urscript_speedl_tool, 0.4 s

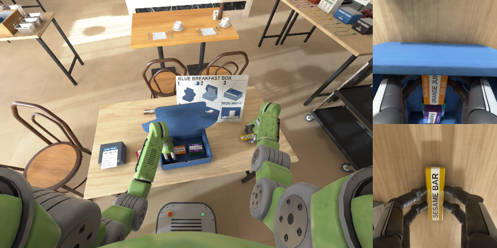R 401 815 442, 0 100 0, 20 0 -98, 30, tips 18 -22 146, 18 24 146, -18 24 146, -18 -23 146. L -87 805 330, 13 99 2, -17 0 99, 45, tips 18 30 146, 18 -31 146, -18 -31 146, -18 30 146. Base. Head 0 57. Camera 829, 0 84 54, 100 0 0

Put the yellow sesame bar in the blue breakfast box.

speedl(in_tool([0.000, 0.000, 0.000, 0.00, 0.00, 0.00]), a=5) # right
rq_move(224) # right
set_thumb([0.000, 0.000, 0.000]) # right
set_index([0.000, 0.000, 0.000]) # right
set_middle([0.000, 0.000, 0.000]) # right
set_ring([0.000, 0.000, 0.000]) # right
speedl(in_tool([0.000, 0.000, 0.000, 0.00, 0.00, 0.00]), a=5) # left
rq_move(133) # left
set_thumb([0.000, 0.018, 0.000]) # left
set_index([0.000, -0.018, 0.001]) # left
set_middle([0.000, -0.020, 0.001]) # left
set_ring([0.000, 0.018, 0.000]) # left
set_base([0.000, 0.000, 0.000])
set_head([0.00, 0.00])
